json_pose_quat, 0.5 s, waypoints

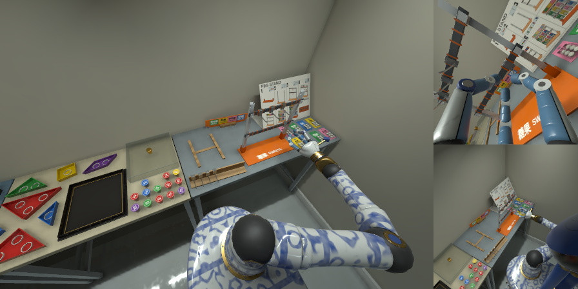R 412 -486 158, 100 0 2, 2 1 -100, 22, tips 0 -19 146, 16 9 146, -16 9 146. Base. Head -22 48. Camera 13 121 741, 62 -25 -74, -38 -93 0
{"arm": {"position": [0.412, -0.486, 0.158], "rotation": [0.508, -0.494, 0.495, -0.503], "gripper": 0.022, "thumb": [0.000, -0.019, 0.146], "index": [0.016, 0.009, 0.146], "middle": [-0.016, 0.009, 0.146]}, "base": [0.000, 0.000, 0.000], "head": [-0.384, 0.839]}

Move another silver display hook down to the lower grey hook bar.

{"arm": {"position": [0.425, -0.426, 0.277], "rotation": [0.522, -0.480, 0.479, -0.517], "index": [0.017, 0.009, 0.146]}}
